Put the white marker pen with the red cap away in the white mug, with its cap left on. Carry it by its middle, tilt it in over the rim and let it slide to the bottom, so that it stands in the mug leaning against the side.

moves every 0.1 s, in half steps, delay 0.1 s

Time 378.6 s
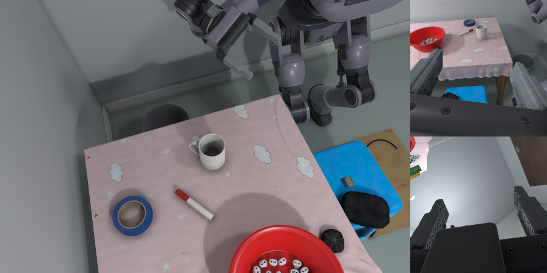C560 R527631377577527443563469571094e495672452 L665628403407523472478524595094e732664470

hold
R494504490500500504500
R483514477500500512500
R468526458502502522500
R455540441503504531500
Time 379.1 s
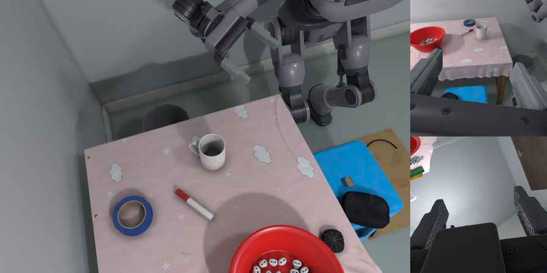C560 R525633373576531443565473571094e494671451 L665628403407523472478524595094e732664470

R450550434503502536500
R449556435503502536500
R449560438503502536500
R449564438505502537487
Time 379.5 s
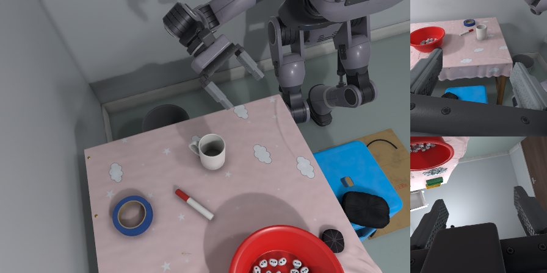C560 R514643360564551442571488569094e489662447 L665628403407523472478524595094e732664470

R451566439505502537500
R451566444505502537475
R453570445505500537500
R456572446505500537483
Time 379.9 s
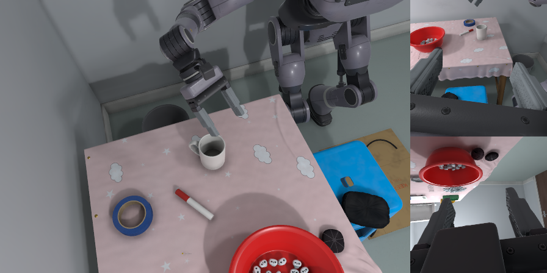C560 R504658347548568445572505569069e486652443 L665628403407523472478524595094e732664470

R460574448505500537500
R464576453506498535500e493410476
R465574460505498532488e498370470
R466570466506500531500e521358450
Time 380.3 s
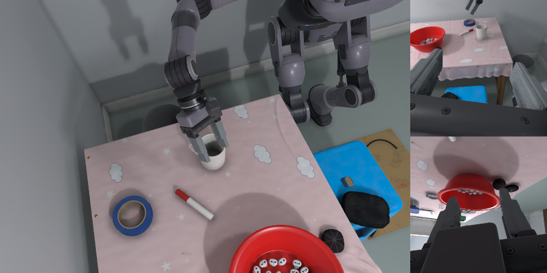C560 R496673337529581449568520571045e484637438 L664628403407523472478524595094e732664470

R466568466504500530500e541388429
R475578463506500531500e556434414
R475584463507500533500e560476412
R482584470506498526500
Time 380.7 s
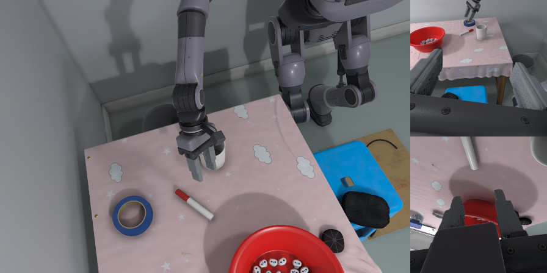C560 R489686330512587452562531572044e492614424 L664628403407523472478524595094e732663470

R488578475504498518500
R494554485
R500530491e519512478
R505522498501500498500e527494476
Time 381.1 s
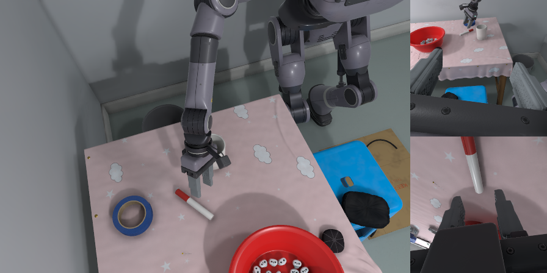C560 R487701325500589455556537574044e500618412 L664628403407523472478524595094e732664470

R506520501e540484465
R496510498500502500500e543484464
R491498495499502502500
hold
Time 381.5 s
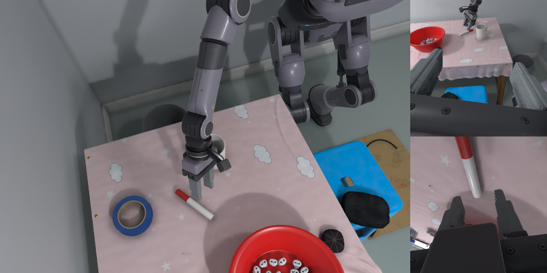C560 R487705324500589455557537574044e507616406 L665628403407523472478524595094e732664470

hold
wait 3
L500502500
Re502500501 L500508500e500508500
Re502502501 L500514500e500514500
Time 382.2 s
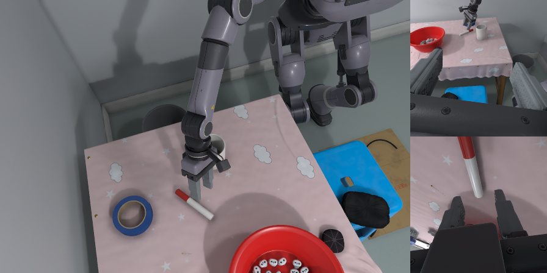C560 R487704324500589455557537573044e508616405 L664628403407523472478524595094e732664470

Re501504503 L500518500e500520500
Re500504504 L500524500e500524500
R500498500e501508507 L500530500e500530500
Re501510507 L500534500e501534498
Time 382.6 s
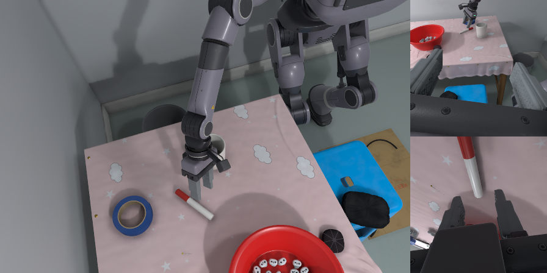C560 R487704324500589455557537574044e509617406 L664633403407523472478524595094e732668470

Re501512507 L500536500e501538498
Re502512508 L500538500e500540500
Re502514508 L500540500e500540500
Re502516508 L500544500e500542500
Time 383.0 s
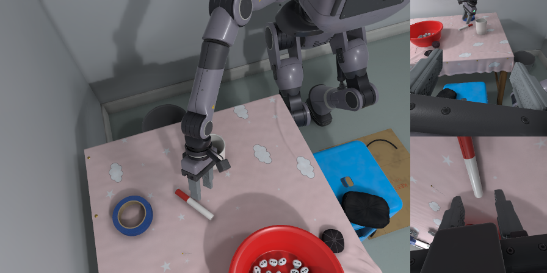C560 R487704324500589455557537573044e509619407 L664641403407523472478524595094e732676470

Re502518508 L500544500e500542500
Re504518509 L500542500e500542500
Re504520509 L500540500e500542500
Re504520509 L500538500e501540498
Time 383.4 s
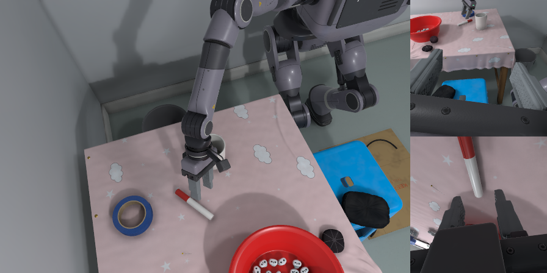C560 R487704324500589455557537573044e509623409 L664651403407523472478524595094e732685470

Re503518506 L500534500e500536500
R498502499e504516505 L500530500e500530500
Re503514504 L500526500e500526500
Re503512504 L500522500e500522500
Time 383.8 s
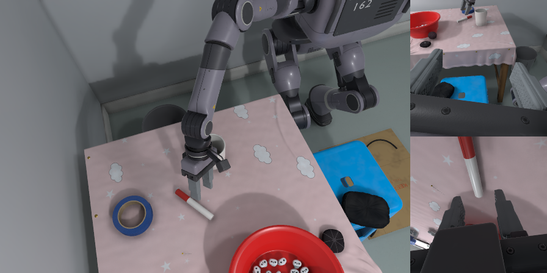C560 R487704324500589455557537574044e510626411 L664658403407523472478524595094e732692470

L500516500e500516500
R500502500 L500510500e500510500
hold
hold
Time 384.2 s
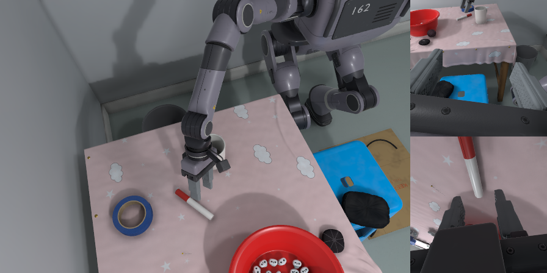C560 R487704324500589455557537574044e511628411 L664660403407523472478524595094e732696470

R494512494500500500485
R487526491
R482540488
R483542486498498499500
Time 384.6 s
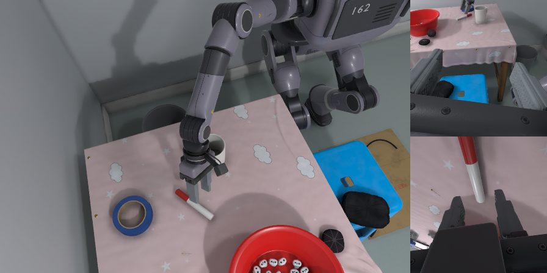C560 R485708323500589455557537574044e510631410 L664660403407523472478524595094e732696470

R482544488
R482538490
R488528493
R493518496
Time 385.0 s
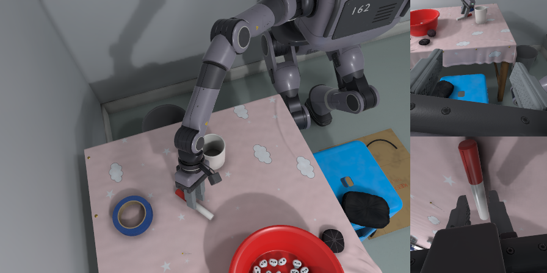C560 R481716321501589455556537574029e509641407 L664661403407523472478524595094e732696470

R496510498
hold
hold
R500500500499500502471
hold
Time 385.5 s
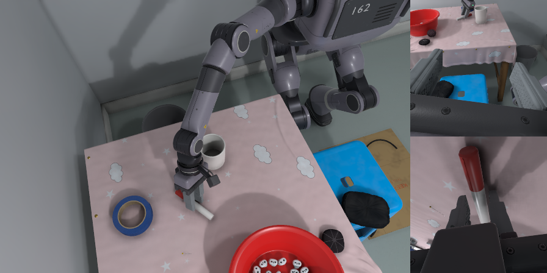C560 R481718320501589455556537574029e509643406 L664661403407523472478524595094e732696470

R500500500500500500500
hold
hold
hold
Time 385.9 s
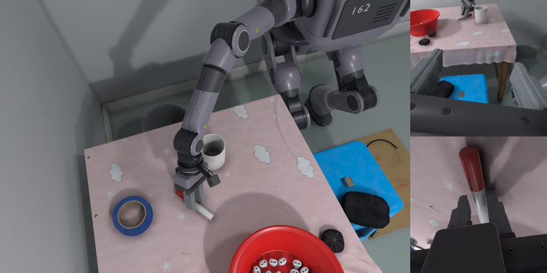C560 R480718320500589454556538574017e509643406 L664661403407523472478524595094e732696470

hold
hold
R500478500
R501454503500498504500
R502434505500494516500
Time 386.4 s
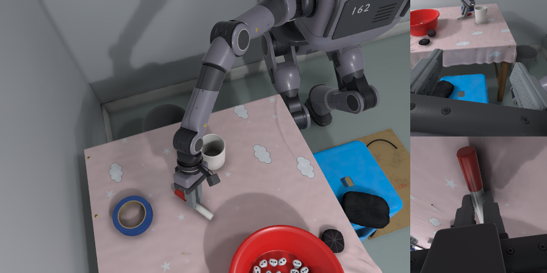C560 R480715320500589454556538574016e509642407 L664661403407523472478524595094e732696470

R501426507501490528500
R500422513504488534500
R499426518506486535500
R499430522511486534500
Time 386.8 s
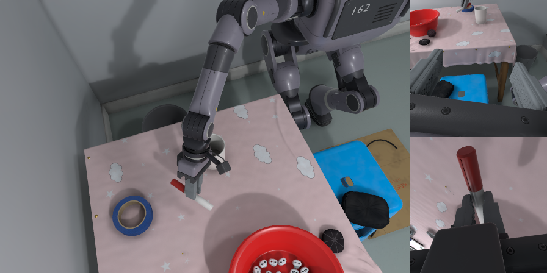C560 R481700322486588455541547578016e513628410 L664661403407523472478524595094e732696470

R499432527514488533500e533446518
R501436532518488530500e524452522
R499440538520488529500e518458526
R501444544523488529500e512462527
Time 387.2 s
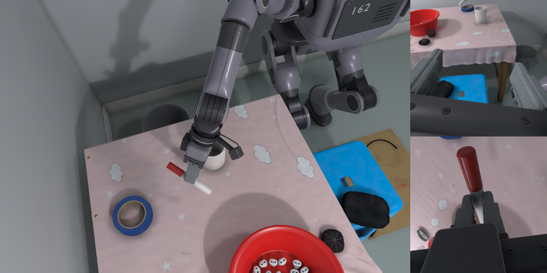C560 R481685329469587462523545586016e519616414 L664660403407523472478524595094e732696470

R503450549525488525500e507468529
R502458554527488522500e500474530
R501466560530490521500e494480531
R501478564532490517500e488484530
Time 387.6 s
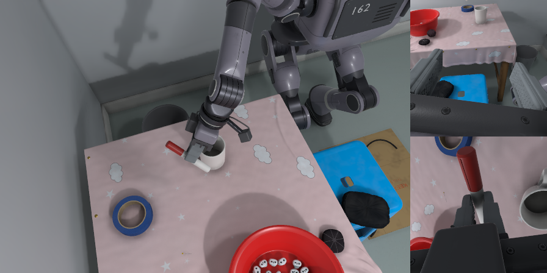C560 R481675340456586475507531595016e521609420 L664661403407523472478524595094e732696470

R503490565534490514500e483490527
R501504560531490510500e480498521
R501514548527492508500e482506513
R501516535522494505500e484508505
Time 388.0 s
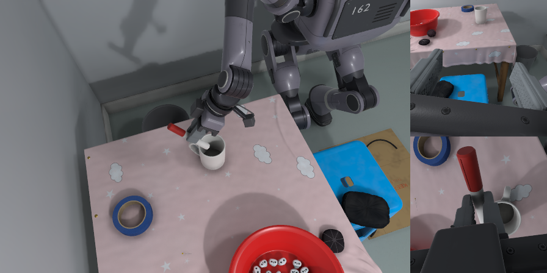C560 R481674353449585491498510600016e518607426 L664661403407523472478524595094e732696470

R502514522514496503500e488508500
R500510512506500501500
hold
hold
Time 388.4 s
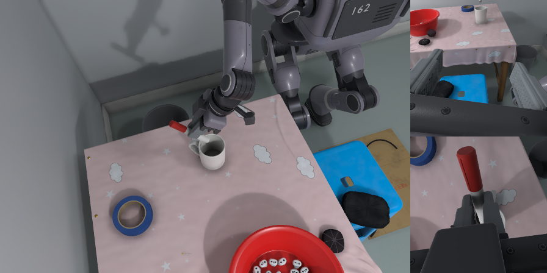C560 R482677357447585498496500600016e515608427 L664661403407523472478524595094e732696470

hold
R506510501501500503500e494504499
R512520502499500506500e488510498
R517532502499500511500e489512494
R518538501500500513500e493514487
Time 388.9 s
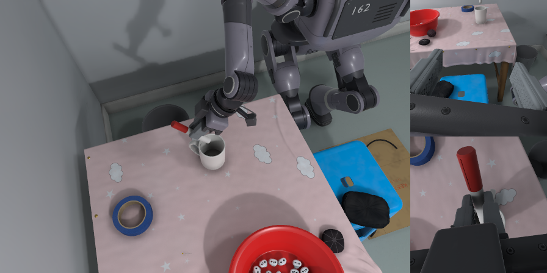C560 R483679357445584498496500600016e514609427 L664661403407523472478524595094e732696470

R518540501500500513500e496516482
R518540501500498513500e496520482
R517542502500498513500e495522479
R516540500500500513500e495524477
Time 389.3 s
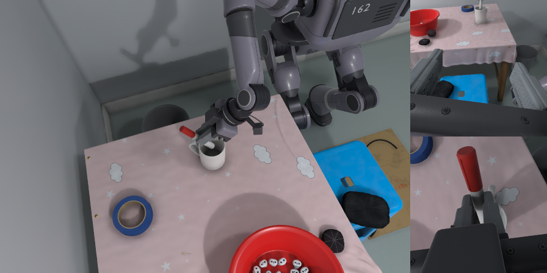C560 R486686358438579498497500600016e513612423 L664661403407523472478524595094e732696470

R513536500498500512500e495526477
R511530501499500511500e492526482
R509524500501500507500e492524486
R504516500500500504500e494516490
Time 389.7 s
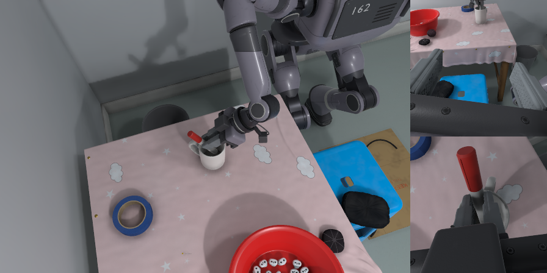C560 R490695358430571497496501600016e512618419 L664661403407523472478524595094e732696470

Re497508496
hold
R502500501
hold
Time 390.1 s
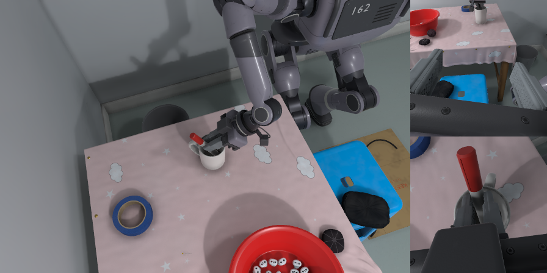C560 R490697358429570497496501600016e511620418 L664661403407523472478524595094e732696470

R500500500500500500513
hold
hold
hold
hold
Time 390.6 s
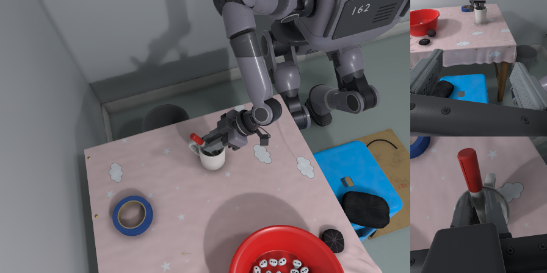C560 R490697358429570497496501600029e511620418 L664661403407523472478524595094e732696470

hold
R503498499
R509490500
R515478501
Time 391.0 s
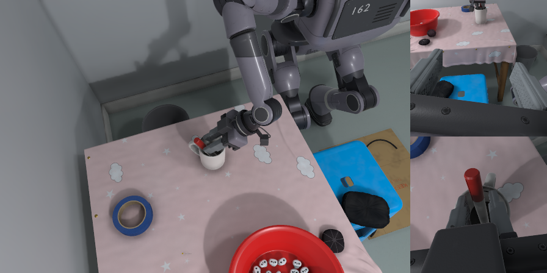C560 R490697358429570497496501600029e511620418 L664661403407523472478524595094e732696470

R527460501500500496500
R534444500500500488532e490486522
R538430501499500481500e483486532
R536424501502500476540e484486534
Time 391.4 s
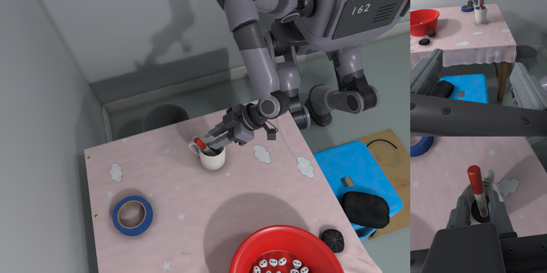C560 R496689358431573496496501600029e511617420 L664661403407523472478524595094e732696470

R533420502504500472540
R529422502502502471529
R520438502501502478500
R513456500500500487500
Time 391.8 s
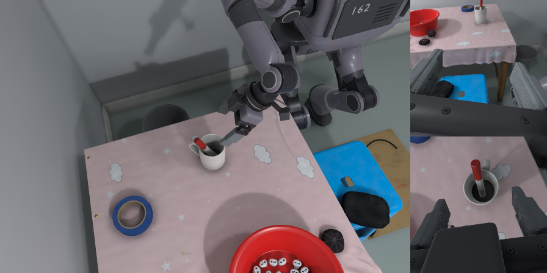C560 R503672358447585497496501600094e508614427 L664661403407523472478524595094e732696470

R507476499501500494500
hold
hold
hold
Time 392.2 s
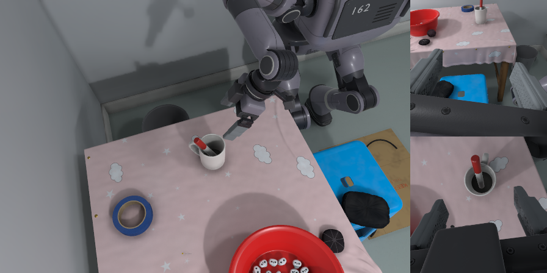C560 R505666359453588498496501600094e509613428 L664661403407523472478524595094e732696470

hold
hold
hold
hold
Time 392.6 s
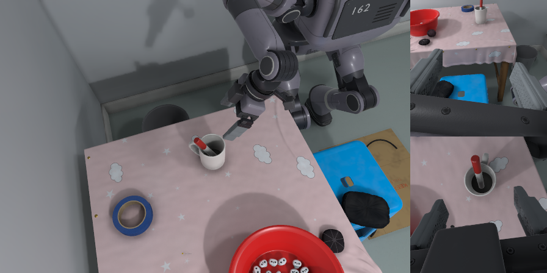C560 R505666358453588498496501600094e509613428 L664661403407523472478524595094e732696470

hold
hold
hold
hold
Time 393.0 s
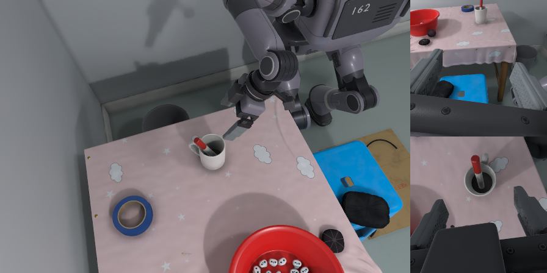C560 R505666358453588498496501600094e509613428 L664661403407523472478524595094e732696470

done
